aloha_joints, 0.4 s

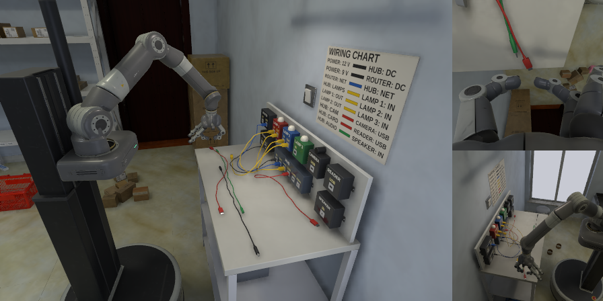R joints -54 48 -11 89 -139 -46 33, 475 495 66, -4 20 -98, -100 -8 2, 23, tips 0 -25 158, 30 123 159, 0 22 160, -30 125 157. Torso joints 779. Camera 507 -860 671, 4 89 -45, 100 -4 -1
[-0.942, 0.841, -0.199, 1.558, -2.427, -0.800, 0.568, 0.15, 0.000, -0.025, 0.158, 0.030, 0.123, 0.159, 0.000, 0.022, 0.160, -0.030, 0.125, 0.157, 0.779]

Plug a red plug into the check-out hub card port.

[-0.929, 0.872, -0.184, 1.561, -2.416, -0.757, 0.519, 0.15, 0.000, -0.025, 0.158, 0.030, 0.125, 0.157, 0.000, 0.023, 0.160, -0.030, 0.125, 0.157, 0.779]
